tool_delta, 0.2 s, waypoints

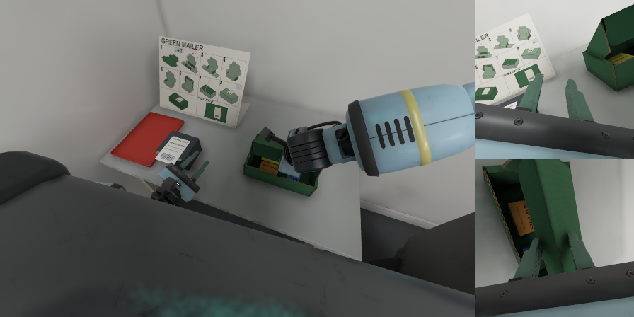R 149 425 315, 7 82 57, 30 -56 77, 39. L -118 442 306, 52 3 85, 69 57 -44, 34. Base. Head 16 55. Camera 563, 0 82 57, 100 0 0

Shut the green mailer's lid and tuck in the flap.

R499483508495501498498 L479472465493504536500 B500500500
